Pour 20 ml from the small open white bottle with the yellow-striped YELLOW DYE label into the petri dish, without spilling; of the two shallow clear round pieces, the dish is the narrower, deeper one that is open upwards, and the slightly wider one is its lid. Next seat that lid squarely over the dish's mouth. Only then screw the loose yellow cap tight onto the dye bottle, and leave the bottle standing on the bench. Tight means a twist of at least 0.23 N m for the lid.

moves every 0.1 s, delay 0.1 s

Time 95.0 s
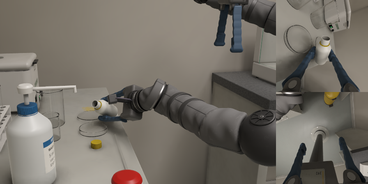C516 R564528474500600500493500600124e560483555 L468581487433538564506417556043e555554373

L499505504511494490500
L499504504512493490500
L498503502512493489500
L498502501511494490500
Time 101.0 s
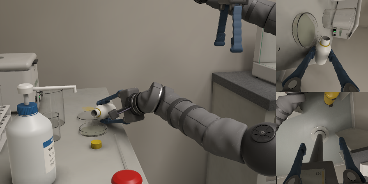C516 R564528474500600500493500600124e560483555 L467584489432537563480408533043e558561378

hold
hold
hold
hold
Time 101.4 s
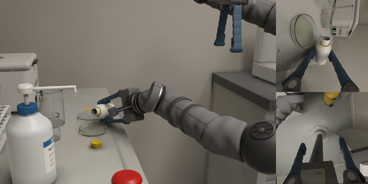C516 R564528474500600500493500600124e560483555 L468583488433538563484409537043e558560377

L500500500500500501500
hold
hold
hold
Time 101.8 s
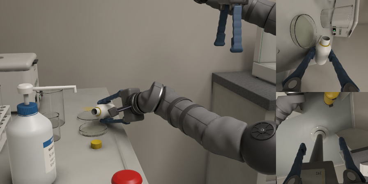C516 R564528474500600500493500600124e560483555 L467583488432537563484408537043e558560377

hold
hold
hold
hold
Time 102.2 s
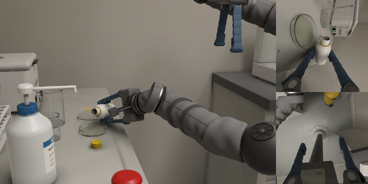C516 R564528474500600500493500600124e560483555 L468583488432537563484408537043e558560377

hold
hold
L501500500499501501500
L501499499497502502500
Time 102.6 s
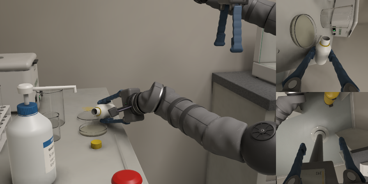C516 R564528474500600500493500600124e560483555 L468583488432537563484408537043e558560377

L501498498495503505500
R499500500500500500488 L501497498492504507500
R496502501500501500500 L502495497489506510500
R490505502500502501500 L502493496487507512500
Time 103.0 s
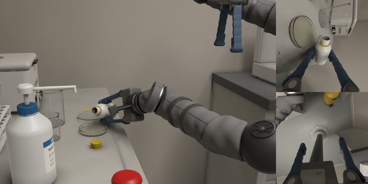C516 R564528474500600500493500600124e560483555 L468583488432537564490410542043e557559376

R482509505500503501500 L502492495486508513500
R474513506500504501500 L501490494485508514500
R464518509501506502500 L502488491484508514500
R456521510501508503500 L505488487483507514500
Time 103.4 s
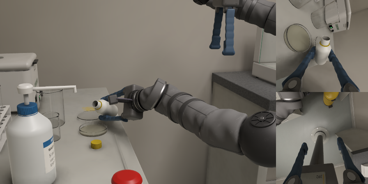C516 R558531475499600500496500600112e561485556 L469580487432537563508418557043e555553373

R450524512501509503500 L509490481483505514500
R448525513501509503500 L513493475482503513500
R446526513501509504500 L517495468482500513500
R446526513501510504500 L520497463481498512500
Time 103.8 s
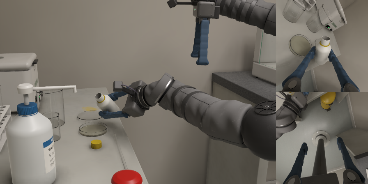C516 R542539479497600501506499600112e561488559 L471577481430538560525435571043e554547366

R446527513501510504500e494517499 L523498460481497512500
R446526513501509504500 L523499459481497512500
R446527513501509504500 L524500457481496512500
R446526512501509504500 L524500457481496513500
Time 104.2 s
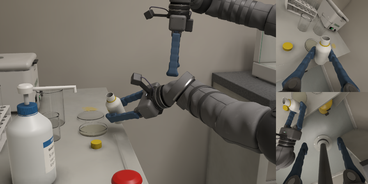C516 R523548483494600503518498598112e559494558 L479576467423540549531457585043e557546356

R446526512501510504500 L524500458481496512500
R446526512501510504500 L523500460482496512500
R446526513501509504500 L520500465484497510500
R445526513501509504500 L517500471486497508500
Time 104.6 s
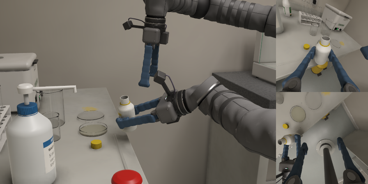C516 R504558488491600505529498596112e555498554 L487575452415537536532482593043e562546347

R445526513501509504500 L511500479490498506500
R446526512501510504500e487520478 L508500486493498504500
R446526512501509504500 L504500492
R446526512500509504500 L502500496
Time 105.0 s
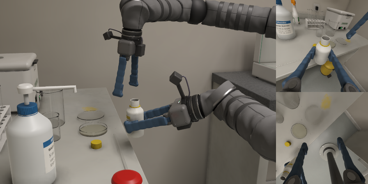C516 R485567493489599507540498592112e551503547 L492576444411535529530498595043e565546343

R447525512501509504500
R449524511501509504500 L500500500
R455521509501508504500 L500500501500500501500
R463518507501506504500
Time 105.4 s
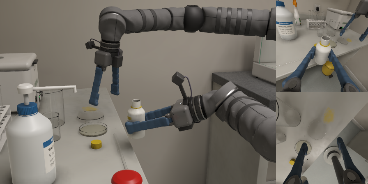C516 R466576497487599509550498587112e546510535 L493576443410534528530500595043e565546342

R473513505500505503500
R481509503500503503500
R489504501
R495502500
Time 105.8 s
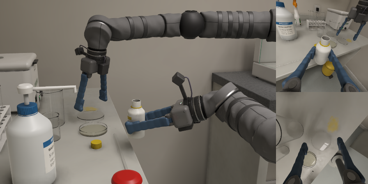C516 R456581500485598511556500583112e544514523 L493576443410534528530500596043e565547342

hold
hold
hold
hold
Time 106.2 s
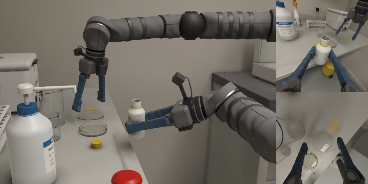C516 R455582500483598511556500583112e544514522 L493576443410534528530500595043e565547342

hold
R500503499
R500507499
R501514498
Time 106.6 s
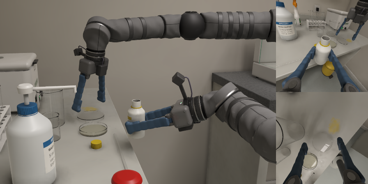C516 R454582500483598511556500583112e544515522 L493576443410534528530500595043e565547342

R501518498
R500520499
R499518500
R498515501
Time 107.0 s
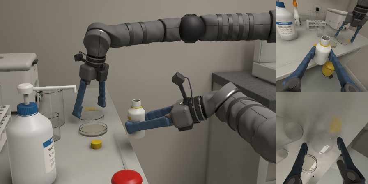C516 R455587499483598511556500583112e544518521 L493576443410534528530500595043e565547342

R498510501
hold
hold
hold
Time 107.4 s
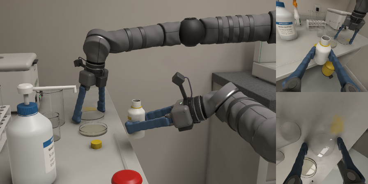C516 R454592500483598511556500583112e544520519 L493576443410534528530500595043e565547342

R500500499500500500479
hold
hold
hold
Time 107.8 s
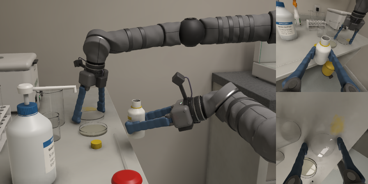C516 R454592499483598511556500583112e544520519 L493576443410534528530500595043e565547342

hold
R500500500500500500500
hold
R500500501500500500494
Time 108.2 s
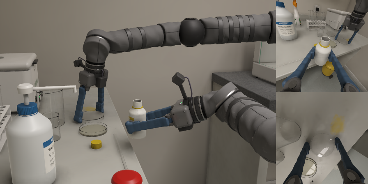C516 R454592499484598511556500583096e544520519 L493576443410534528530500595041e565547342

hold
hold
R500498500 L500500500500500500504
R500496500
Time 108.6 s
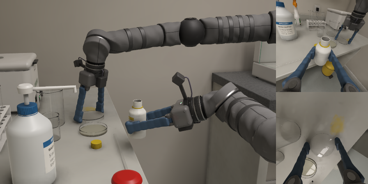C516 R454592500483598511556500583096e544520519 L493576443410534528530500595041e565547342

R500491500
R501488499
R501485496
R502485492501501501500
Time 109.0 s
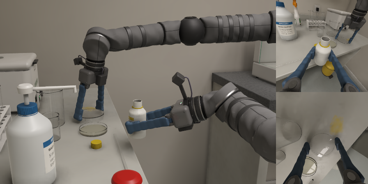C516 R454589500483598511556500583096e544519520 L493576443410534528530500595041e565547342

R504487484502501502500
R507491476502500503500
R508494469503500504500
R509496465503500504500
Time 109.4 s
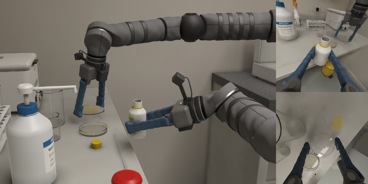C516 R455585495481597513556500583096e544516520 L493576443410534528530500595041e565547342

R510497461503500505500e499501491
R511498460503500505500
R510499462503500505500
R509500466503500505500
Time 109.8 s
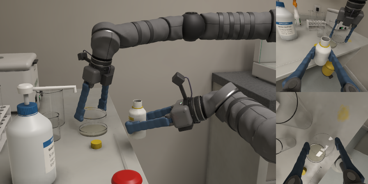C516 R459583482476596517556500583096e543515518 L493576443410534528530500595041e565547342

R507502472503500504500
R506504479
R503505487
R502504493500500501500
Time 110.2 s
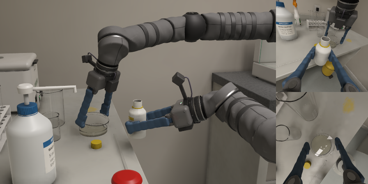C516 R462584471471594520556500583096e543515513 L493576443410534528530500595041e565547342

hold
R500501499
hold
hold
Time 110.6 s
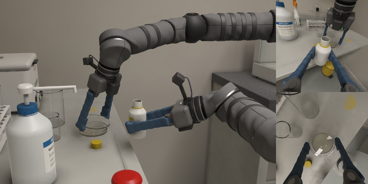C516 R462585469470593520556500583096e543516512 L493576443410534528530500595041e565547342

hold
hold
hold
R500501500
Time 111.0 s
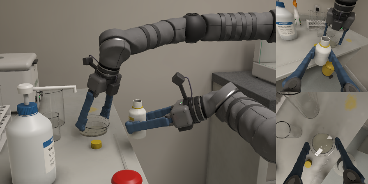C516 R462585469470593520556500583096e543516512 L493576443410534528530500595041e565547342

R500502501
R500503501
R499504502501499500500
R498504502
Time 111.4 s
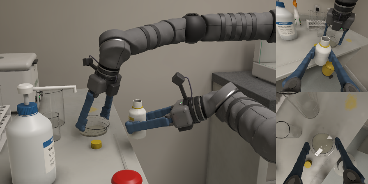C516 R462586470470593520556500583096e543516512 L493576443410534528530500595041e565547342

R497504503
R496502503
R496502503
R496501503499500499500
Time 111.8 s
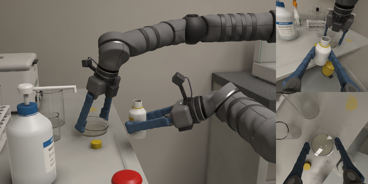C516 R461587471470593521556499583096e543517511 L493576443410534528530500595041e565547342

R496503502
R497503502498500497500
R497504501497500497500
R498504501497500496500
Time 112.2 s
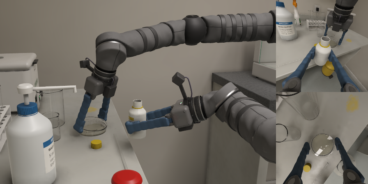C516 R460588471472594520556499583096e543518510 L493576443410534528530500595041e565547342

R498505501497500495500
R498504501497500495500
R498504501496500494500
R499504501496500495500
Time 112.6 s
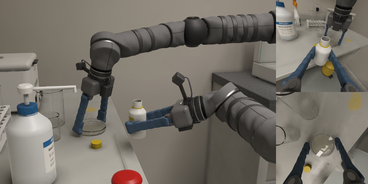C516 R459589472477596516556499583096e543519507 L493576443410534528530500595041e565547342

R499503501497500496500
R500503500498500497500
hold
hold
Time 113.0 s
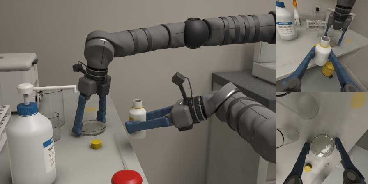C516 R459590472483598512556500583096e544520503 L493576443410534528530500595041e565547342

hold
hold
R500501500500500500516 L500500500500500500490
hold
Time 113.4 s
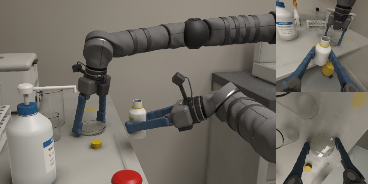C516 R459590472483598511556500583096e544520502 L493576443410534528530500595041e565547342

hold
hold
hold
hold
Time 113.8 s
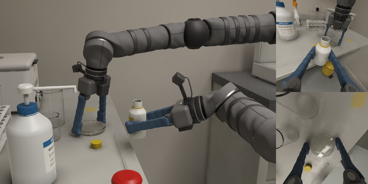C516 R459590472483598511556500583109e544520502 L493576443410534528530500595041e565547342

R500498501
R500496501
R500491499
R501486497
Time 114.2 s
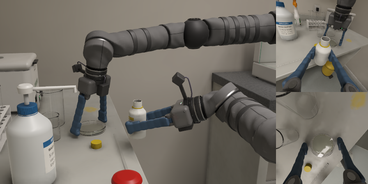C516 R459590472483598511556500583112e544519503 L493576443410534528530500595041e565547342

R502483492500498500460
R504483485500497500460
R507486476500495499460
R510490466500493499500
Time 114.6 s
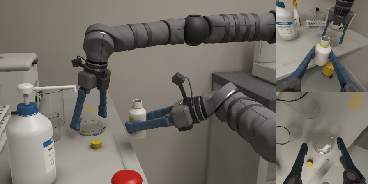C516 R459585470483598511554500584112e543516503 L493576443410534528530500595041e565547342

R511494460500491500460
R512496457500490500462
R512497458500491500500
R511497461500492500500
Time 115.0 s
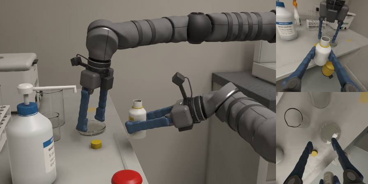C516 R463582457482598509546500589072e544515496 L493576443410534528530500595041e565547342

R509498469500493500500
R506499477500495500500
R504500485500497500500
hold
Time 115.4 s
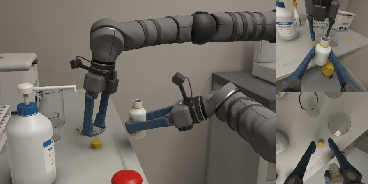C516 R466581445482598508538499593048e546514489 L493576443410534528530500595041e565547342

hold
R500500500
hold
hold
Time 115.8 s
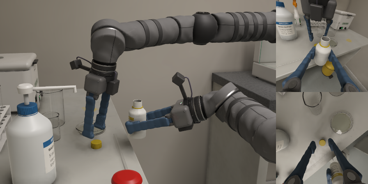C516 R467581443482598508537499593048e546514487 L493576443410534528530500595041e565547342

hold
hold
R500503500
R500507500
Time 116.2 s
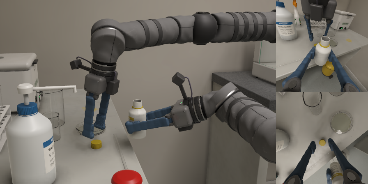C516 R467581443482598508537500593048e546514487 L493576443410534528530500595041e565547342

R500513500
R499517500499499500500
R499519500
R499518500
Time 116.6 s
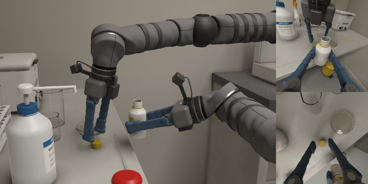C516 R467585443482598508537500593048e546516487 L493576443410534528530500595041e565547342

R500514500
R500509500
R500505500
hold
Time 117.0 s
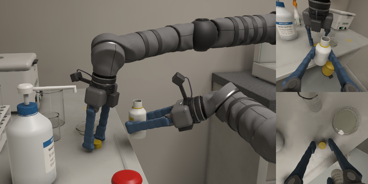C516 R466590443482598507536500593048e547519487 L493576443410534528530500595041e565547342

hold
R500500500500500500468
hold
hold
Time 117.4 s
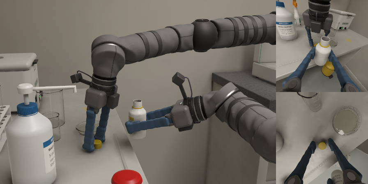C516 R466591443482598507536500593048e547520487 L493576443410534528530500595041e565547342

hold
hold
hold
hold
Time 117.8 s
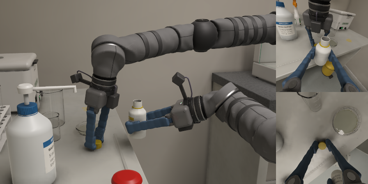C516 R466591443482598507536500593028e547520487 L493576443410534528530500595041e565547342

hold
hold
hold
R500497500
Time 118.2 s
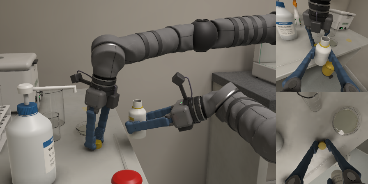C516 R466591443482598507536500593028e547520487 L493576443410534528530500595041e565547342

R501492500
R503484501500499500500
R505475501500497500500
R510464502500495500500e494481526
